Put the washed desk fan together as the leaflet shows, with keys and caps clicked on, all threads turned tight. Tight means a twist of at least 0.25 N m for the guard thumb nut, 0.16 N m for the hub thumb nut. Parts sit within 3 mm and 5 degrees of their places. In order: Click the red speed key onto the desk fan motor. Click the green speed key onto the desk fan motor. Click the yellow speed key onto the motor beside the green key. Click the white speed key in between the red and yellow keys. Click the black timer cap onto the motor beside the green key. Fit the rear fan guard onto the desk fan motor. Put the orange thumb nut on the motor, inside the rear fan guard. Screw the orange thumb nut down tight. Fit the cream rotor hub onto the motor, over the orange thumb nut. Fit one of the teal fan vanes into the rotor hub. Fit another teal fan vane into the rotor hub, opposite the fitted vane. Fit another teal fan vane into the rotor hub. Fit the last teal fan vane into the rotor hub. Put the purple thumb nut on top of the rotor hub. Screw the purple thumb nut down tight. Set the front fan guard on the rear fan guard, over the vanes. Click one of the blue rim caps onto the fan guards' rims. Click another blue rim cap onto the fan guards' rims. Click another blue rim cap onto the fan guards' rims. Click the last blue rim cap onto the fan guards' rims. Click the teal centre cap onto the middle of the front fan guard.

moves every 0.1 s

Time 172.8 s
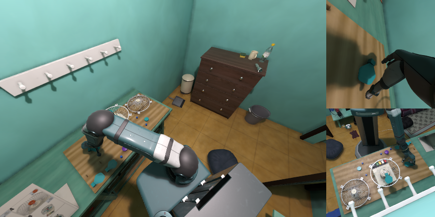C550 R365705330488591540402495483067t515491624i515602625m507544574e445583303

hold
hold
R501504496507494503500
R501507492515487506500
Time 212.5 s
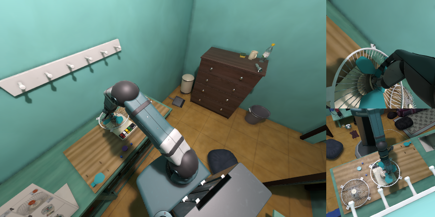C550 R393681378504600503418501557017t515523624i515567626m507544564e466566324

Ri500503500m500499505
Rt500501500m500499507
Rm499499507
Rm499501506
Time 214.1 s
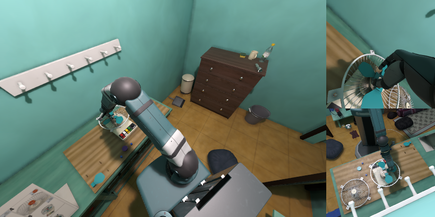C550 R393672371500600502419499558022t515521624i515573626m506544574e470559318

R499504443495501506500
R499509440494502507500
R499513439493502508500
R499516439493503509500
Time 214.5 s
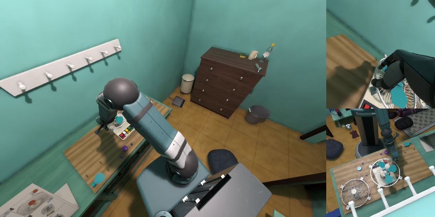C550 R393675347490599494420496560023t515521624i515573626m506544574e469554309

R498518439492503509500
R498519440491503508500
R499520441490502508500
R499522441490502508500
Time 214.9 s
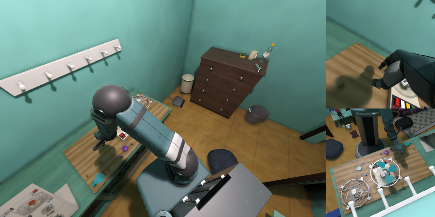C550 R393683322478596483423494564023t515521624i515573626m506544574e464555302

R499523441489501508500
R498523441489501507500
R498524442489499506500
R499525443490498506500
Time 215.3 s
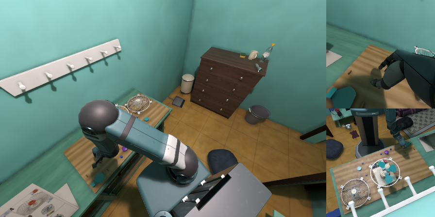C550 R392692298468590469425496566023t515521624i515573626m506544574e455563293

R499526444491497505500
R499525447492496504500
R499523458494496502500
R499518470496497501500
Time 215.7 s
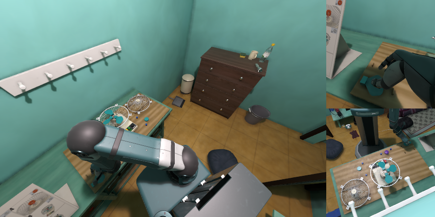C550 R392702277466584458422499562023t515521624i515573626m506544574e447573283

R499510484
hold
hold
hold
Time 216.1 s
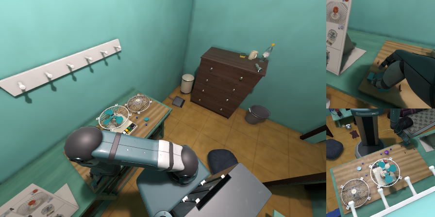C550 R392705273466583455421500561023t515521624i515573626m506544574e445576281

R497506494499499501500
R493512489
R492514489499498501500
R494512492
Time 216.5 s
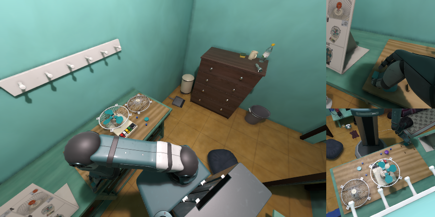C550 R389709269466582454420500560023t515521624i515573626m506544574e443580279

R497511494
R498510496
R499506498500500500500
R500503500
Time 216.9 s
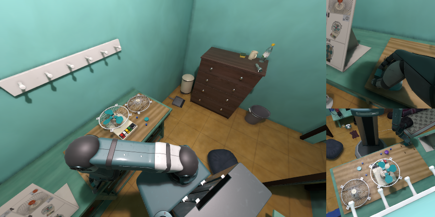C550 R389713268466582453419500559023t515521624i515573626m506544574e442584278

hold
Rt500505500i500495500
hold
R500499500i500494500
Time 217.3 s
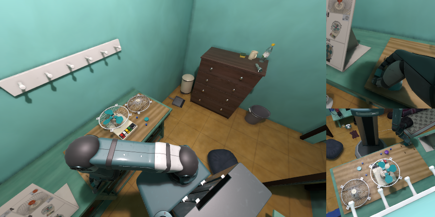C550 R388713268466582453419500559017t515524624i516569626m506544574e441584278

Rt500504500i500494500
Ri500494500
Rt500503500i500499499
Rt500503500i500500499
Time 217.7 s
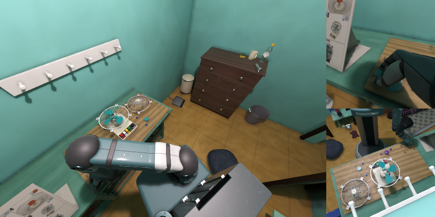C550 R388713268466582453419500559013t516528624i515567626m506544574e442584278

Rt500503500
Rt500504500
Rt499500500i500498500
Rt500502499i501495499m500500498
Ri500495499m500500497
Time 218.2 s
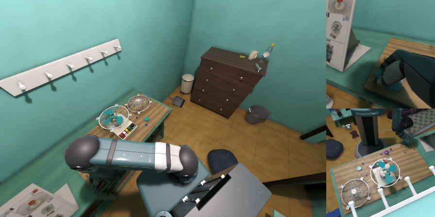C550 R388713268466582453419500559012t515529624i516567625m506544573e441584278

R500498500t500503499m500500497
R500494500m500500497
R500490500m500500497
R500489500
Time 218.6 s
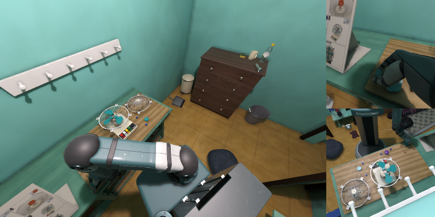C550 R388711268466582453419500559011t515529624i515567625m507544570e442582278

R500492500
R501496500
hold
hold
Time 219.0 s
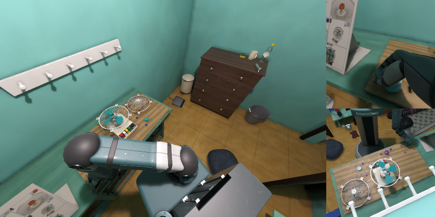C550 R388709268466582453419500559011t515529624i515567625m507544569e443580278

hold
R493496511500502500500
R486492525500505500500
R479492539500508500500
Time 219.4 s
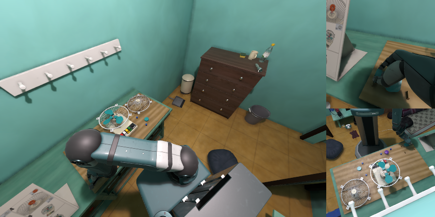C550 R384707274464582455422500563011t515529624i515567625m507544569e444579281

R475495549500510500500
R471498555500511500500
R470500558500510500500
R470502558501510500500
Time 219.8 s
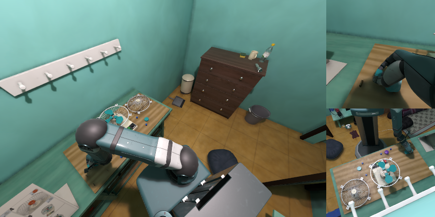C550 R372706296458582460432500573011t515529624i515567625m507544569e444581292

R471503558501509500500
R471504557500509500500
R473506554500508501500
R479507544501506501500
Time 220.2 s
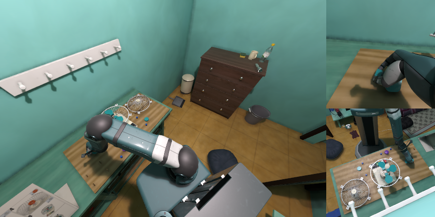C550 R359708318453581466441500581011t515529624i515567625m507544569e443588302

R486509532501504500500
R493511518
R498512507501500499500
R499507502505494494500
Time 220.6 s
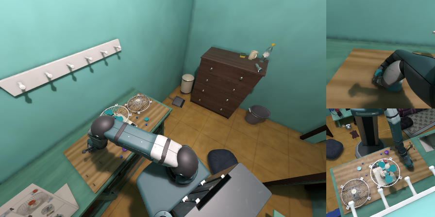C550 R356713324454583468442500582011t515529624i515567625m507544569e442595305

R498500500510487488500
R497498499515481484500
R496498499517477483500
R496498498518474485500
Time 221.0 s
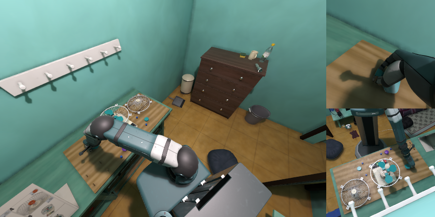C550 R356713324482596478421499562011t516529624i515567625m507544569e442594305

R497498497518473487500
R498499496519472490500
R498500496519472492500
R498500497517475494500
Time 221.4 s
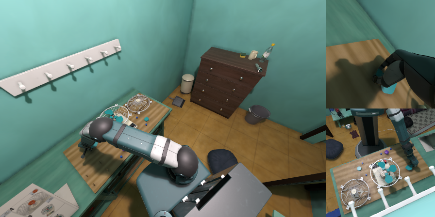C550 R356713324500600502403500526011t516529624i515567625m507544569e442595303

R499500497514480496500i501497500
R500500498508488498500t500501500i500499500
Rt500499500i500501500
Rt500496500i500503500
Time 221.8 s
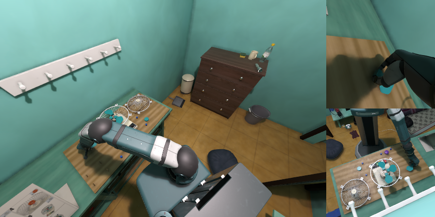C550 R356713324502599512401500511013t515528624i515568625m507544569e441595302

Rt500495500i500505500
Rt500493500i500506500m500500502
Ri500503500m500499503
Rm500500504
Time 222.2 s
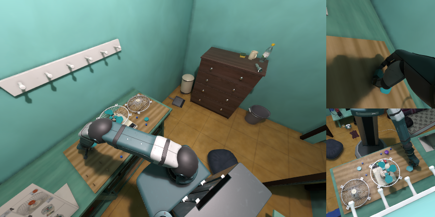C550 R356713324502599512401500512021t515522624i515573625m507543570e441595302

Rm500500503
Rm500500502
Rm500500502
hold
hold
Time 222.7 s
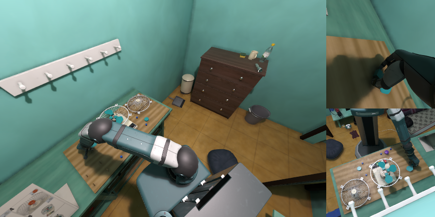C550 R356713324502599512401500512022t515521624i515573625m507543574e441595302

R500499501499502501500
R500499501498504501500t500504500i500495500
R500499501498503500500
Ri500495500
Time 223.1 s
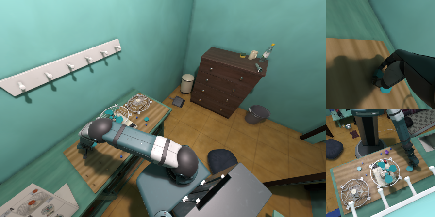C550 R355712324501600509401500515017t515524624i515569626m507543574e441595302

Rt500503501i500494500
Rt500503500i500495500
Rt500504500i500494500
Rt499505500i500494500
